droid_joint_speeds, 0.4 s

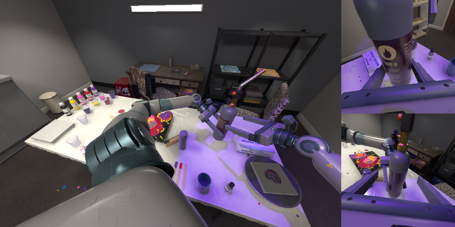R joints 69 9 -77 87 -85 35 -29, 600 276 309, 0 92 -39, 100 0 0, 128. L joints 25 59 -27 93 118 -61 110, 604 325 193, 29 -83 -47, -95 -33 0, 74. Torso joints 744. Camera 98 77 737, 36 66 -66, 88 -48 0

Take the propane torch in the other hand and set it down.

[-0.04, -0.29, -0.03, -0.32, -0.02, -0.04, -0.09, 0.00, 0.00, 0.00, 0.00, 0.01, -0.01, 0.00, 0.01, 0.50, 0.000]
